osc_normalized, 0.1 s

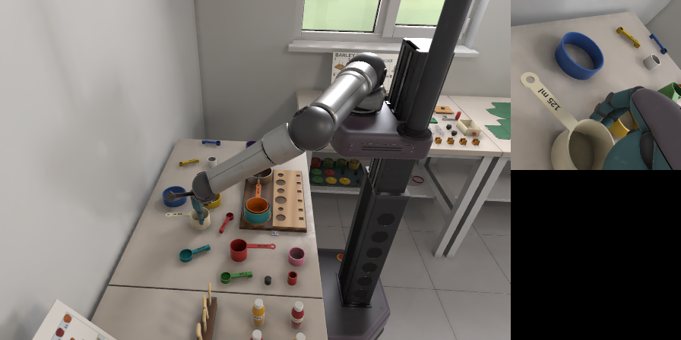R 560 142 51, 0 -1 -100, 35 -94 1, 59, tips 15 10 124, 24 84 125, 6 84 125, -10 41 58, -21 40 52. Base. Camera 348 966 845, 2 -81 -59, -100 -4 2

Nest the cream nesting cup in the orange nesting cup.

[-0.050, -0.012, 0.090, 0.012, -0.005, -0.114, 0.08, 0.000, 0.000, 0.000, 0.000, 0.000, 0.000, 0.000, 0.000, 0.000, 0.000, 0.000, 0.000, 0.000, 0.000, 0.000, 0.000, 0.000, 0.000]
